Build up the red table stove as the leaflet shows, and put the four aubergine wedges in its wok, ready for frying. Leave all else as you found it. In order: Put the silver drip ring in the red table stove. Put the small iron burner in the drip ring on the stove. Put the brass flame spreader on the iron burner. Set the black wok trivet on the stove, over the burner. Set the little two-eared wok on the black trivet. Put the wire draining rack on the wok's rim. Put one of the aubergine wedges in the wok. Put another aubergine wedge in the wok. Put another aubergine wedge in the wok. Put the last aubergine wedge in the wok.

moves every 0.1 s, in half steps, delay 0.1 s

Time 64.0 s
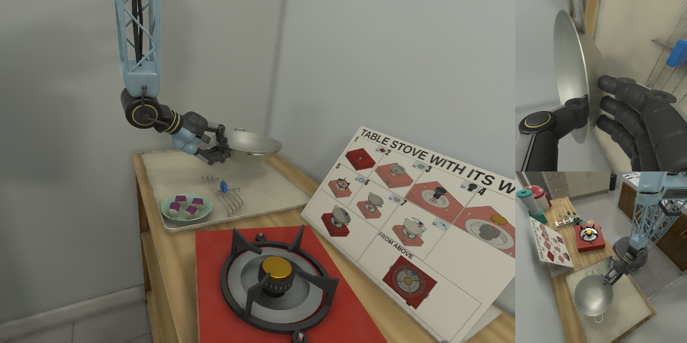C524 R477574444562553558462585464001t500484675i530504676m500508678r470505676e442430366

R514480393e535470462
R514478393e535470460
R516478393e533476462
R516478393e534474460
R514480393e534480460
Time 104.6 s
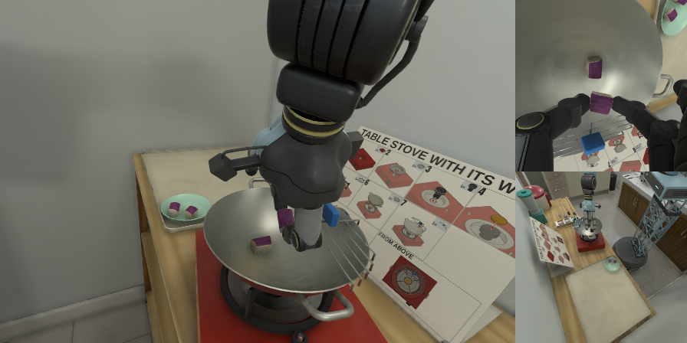C524 R514556333505589545471458586025t500475676i530601674m500523678r470605672e481415223

R500530500e510510517
R500514500e505504511
Re501500504
hold
hold
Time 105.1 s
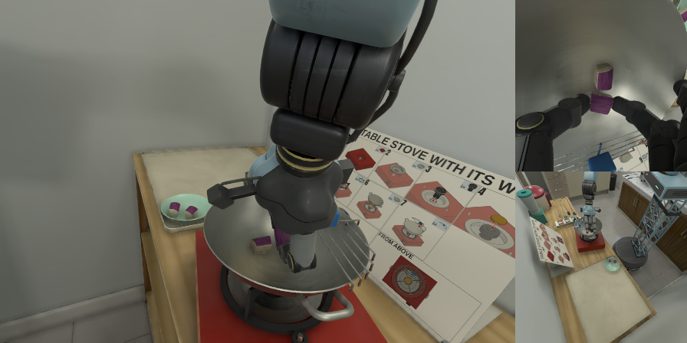C524 R514563332506589544471459586025t500475676i530601674m500523678r470605672e483419226

hold
Rt500503499m500496499
Rt500499500m500499500
Rm500501500
Rt500499500
Rt500499500m500501500
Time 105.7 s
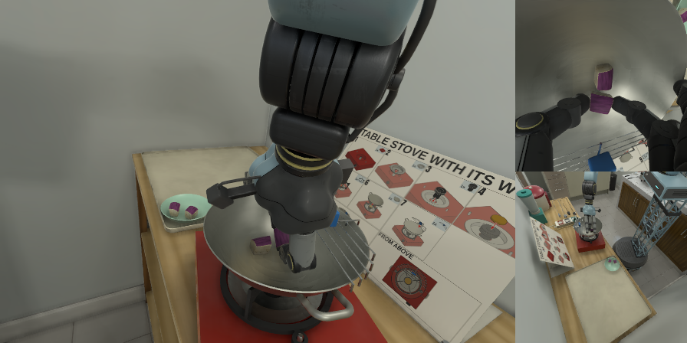C524 R514563332506589544471459586027t500473676i530601674m500524678r470605672e483418226

Rt500499500m500501500
Rt500495500i500502499m500505500r500501499
Ri500512493r500510493
Rt500497500i500516490r500513491
Ri500516489r500514490
